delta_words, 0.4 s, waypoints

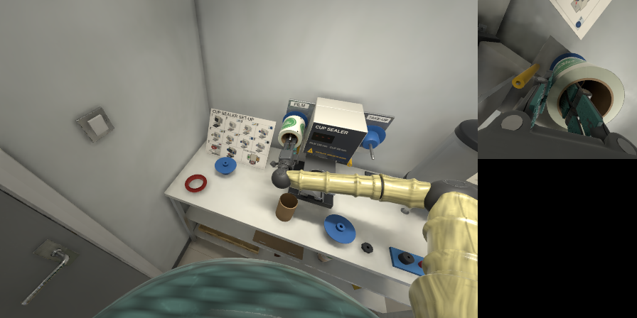R 264 583 671, 37 -1 93, -32 -94 12, 26. Base. Camera 843, 0 72 70, 100 0 0

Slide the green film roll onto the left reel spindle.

R right 11 up 3 away 26 tipaway 1 close 26 B500500500
